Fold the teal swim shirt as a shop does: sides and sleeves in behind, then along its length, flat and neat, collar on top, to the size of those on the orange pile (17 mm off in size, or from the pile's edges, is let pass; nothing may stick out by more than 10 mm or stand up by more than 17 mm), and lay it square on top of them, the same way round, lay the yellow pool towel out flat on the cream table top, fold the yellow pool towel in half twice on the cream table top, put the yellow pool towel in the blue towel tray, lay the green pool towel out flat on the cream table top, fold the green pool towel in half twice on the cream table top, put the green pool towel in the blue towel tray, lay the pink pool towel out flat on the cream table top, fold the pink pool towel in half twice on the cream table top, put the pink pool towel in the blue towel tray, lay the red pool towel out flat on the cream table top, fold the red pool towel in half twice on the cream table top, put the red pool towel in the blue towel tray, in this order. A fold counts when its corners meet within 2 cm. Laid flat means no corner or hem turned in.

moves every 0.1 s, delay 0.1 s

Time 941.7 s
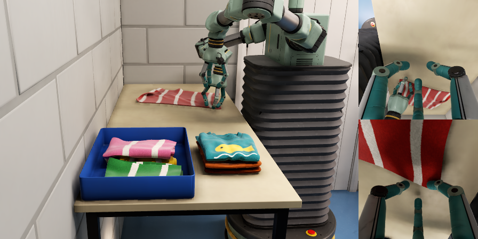C518 R538620676483598490588511454044t500470647i525515646m474515646e533562750 L530581619494599508423501436042t500529647i525485646m475485646e559501552

R498490502t500485500i522514500 L501499504
R498488503i519511499 L501499505
R496486505i512507499 L500500506
R495485506i499499500 L500500506
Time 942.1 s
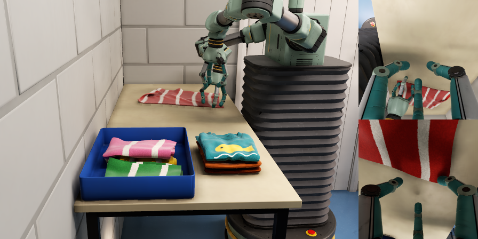C518 R537617676483598490588511454081t500455647i547528646m461522646e533561750 L530581620494599508423501436042t500529647i525485646m475485646e558501553

R493484507i493495500 L500500508
R492484507i491494501 L500501509
R491485508 L500501511
R489486510 L500502512
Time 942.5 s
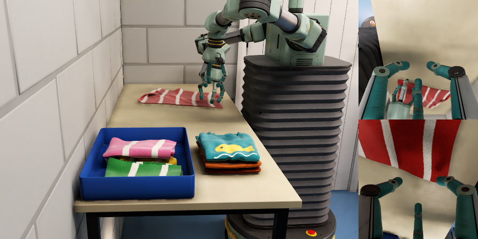C518 R534613678483598490588511454078t500454647i542525646m460523646e533557753 L530581623494599508423501436042t500529647i525485646m475485646e557501555

R487486512500501500500 L500502514
R484487514500502500500i499499500 L500503516
R481487517500503501500 L500504519501501501500
R477487520500505501500 L500506521
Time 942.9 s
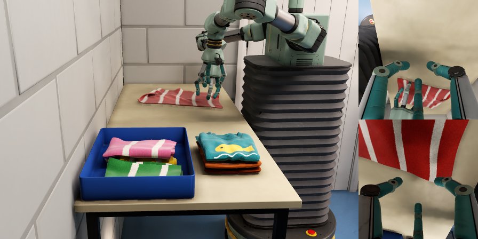C518 R530609682483598491588510453076t500454647i540523647m460523646e533554757 L529582627494599508423501436042t500529647i525485646m475485646e554501558

R473487523499507502500 L500507524501501501500
R470487526499509503500 L500508527501501502500
R467488528499510503500 L500509530502502502500
R464488530500511504500 L500511531502502502500
